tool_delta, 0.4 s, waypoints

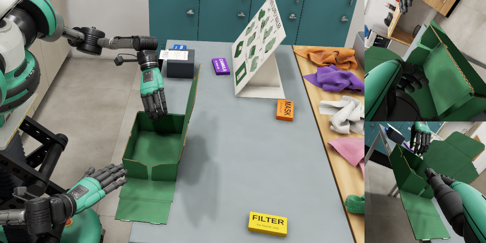R -204 847 782, 25 89 39, 51 -46 72, 28, tips 55 104 74, 26 141 100, 5 154 102, -18 145 97, -40 123 85. L -67 814 1144, 33 94 -11, 11 8 99, 57, tips 14 -11 124, 21 -82 125, 4 -83 125, -12 -83 121, -27 -86 110. Base. Camera 1719, 1 60 80, 100 -2 0

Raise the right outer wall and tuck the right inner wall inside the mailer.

R500500500500500500501t500500500i500502497m500501500r499500500l500500500 L494462496494532503499t500500500i500500500m500500500l500501500 B500500500
